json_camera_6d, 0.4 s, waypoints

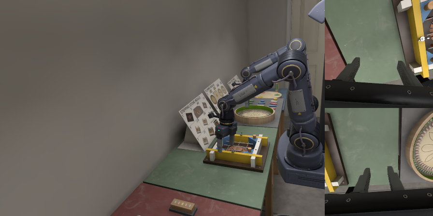R 583 -23 1617, 13 94 30, 47 -33 82, 36. L 309 188 1149, 7 94 34, 78 -26 57, 80. Base. Camera 1564, -13 -94 -30
{"right": {"position": [0.583, -0.023, 1.617], "rotation": [-0.870, -0.033, 0.492, 0.475, -0.328, 0.817], "gripper": 0.036}, "left": {"position": [0.309, 0.188, 1.149], "rotation": [-0.626, -0.223, 0.748, 0.777, -0.259, 0.573], "gripper": 0.080}, "base": [0.000, 0.000, 0.000]}

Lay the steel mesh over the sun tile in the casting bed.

{"right": {"position": [0.583, -0.023, 1.617], "rotation": [-0.870, -0.033, 0.492, 0.475, -0.328, 0.817], "gripper": 0.036}, "left": {"position": [0.272, 0.195, 1.084], "rotation": [-0.862, -0.046, 0.504, 0.489, -0.332, 0.806], "gripper": 0.080}, "base": [0.000, 0.000, 0.000]}
